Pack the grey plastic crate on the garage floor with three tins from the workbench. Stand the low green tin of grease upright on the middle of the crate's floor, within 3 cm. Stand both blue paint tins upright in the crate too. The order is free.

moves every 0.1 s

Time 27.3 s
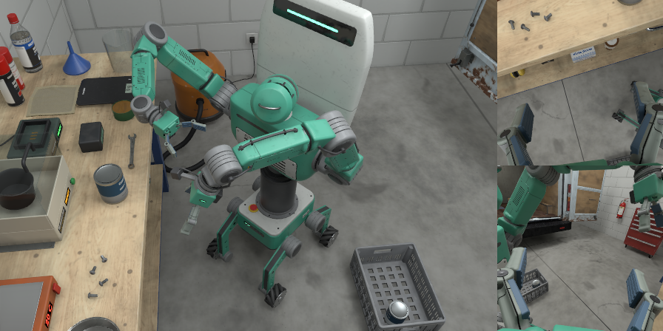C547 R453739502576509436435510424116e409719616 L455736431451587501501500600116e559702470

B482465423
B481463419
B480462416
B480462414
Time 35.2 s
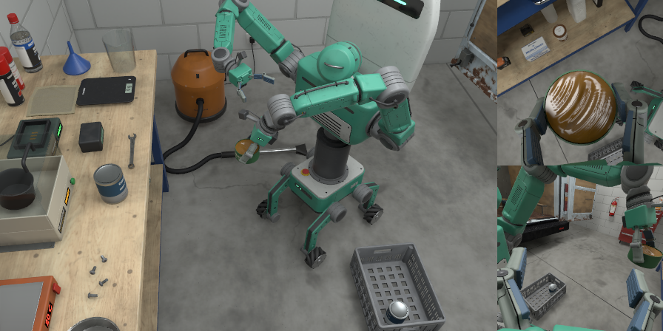C547 R511739563566509425425510435116e486719686 L499753502452587509519500598079e608701519

hold
L511514495500497500500
L521531491500494500500
L529544487500492500500
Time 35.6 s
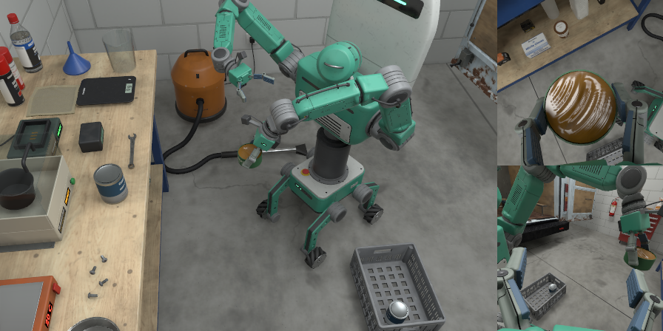C547 R511739563566509425425510435116e486719686 L503759500452587507515500599079e611700519

L531546487500490500500
L532548487500489500500
L532548487500489500500e508499495
L532548487500489500500e504501495
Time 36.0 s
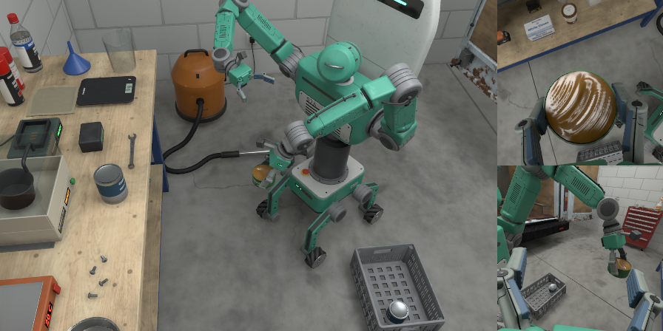C547 R511739563566509425425510435116e486719686 L515780495451587500501500600079e616698519

L532548488500489500500e497501501
L532548489500489499500e492501504
L532547489500488499500e488503503
L533548489500487500500
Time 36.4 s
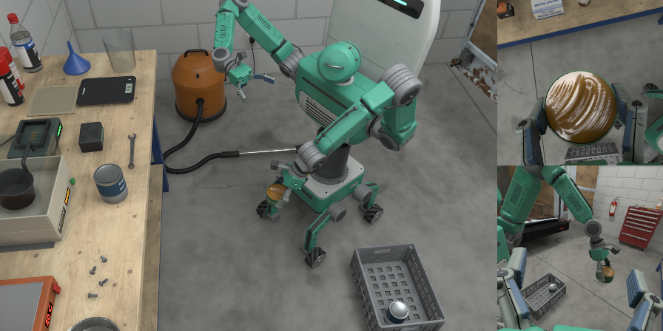C547 R511739563566509425425510435116e486719686 L528800491451587493485500599079e615698519

L533547490500487500500
L534546491500487500500
L534547492500487499500
L535547493500487499500
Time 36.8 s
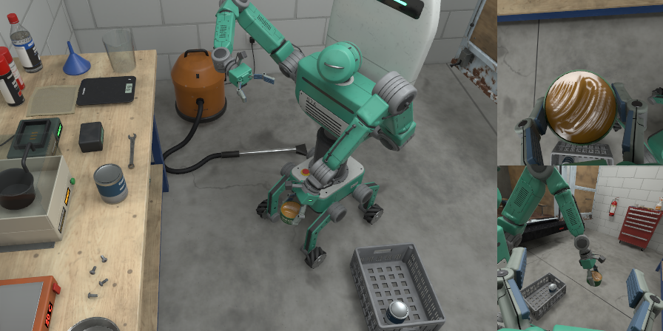C547 R511739563566509425425510435116e486719686 L539818487453587485469500595079e611703513

L535547493499487500500
L536546494499486500500e490527463
L537546496500486500500e494533457
L537545497500486500500
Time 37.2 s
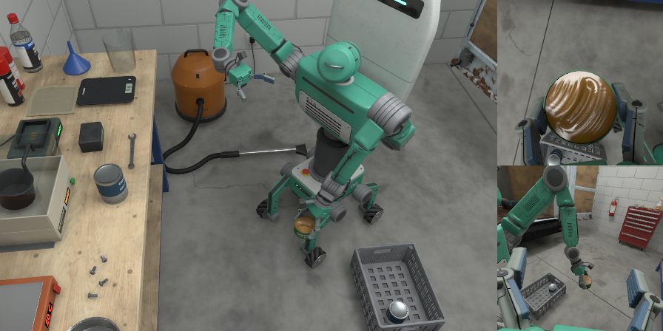C547 R511739563566509425425509435116e486719686 L555840484458587475449500586079e607713499

L538545498500486500500
L538544499500486500500e501547458
L539544500500486500500e507553456
L540544502500485500500e510557459
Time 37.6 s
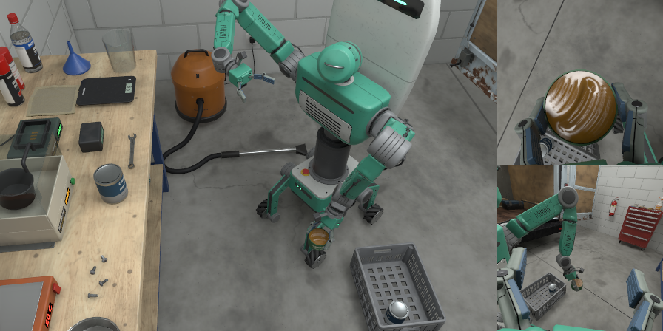C547 R511739563566509425425510435116e486719687 L571859484463587467433500574079e608732481

L540543504500485500500e518562460
L541542505500486500500e522563465
L542541506500486500500e530565468
L542540507500486500500e530564476
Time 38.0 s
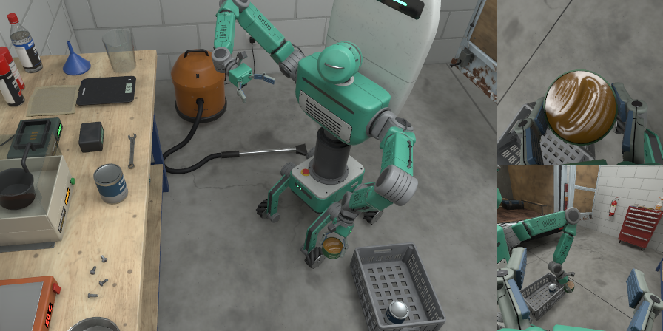C547 R511739563566509425425510435116e486719687 L587878486471587460419500559079e617758466

L543539509500486500500e536563481
L543538510500486500500e535561488
L544537511500486500500e539559494
L544537513500486501500e543557499
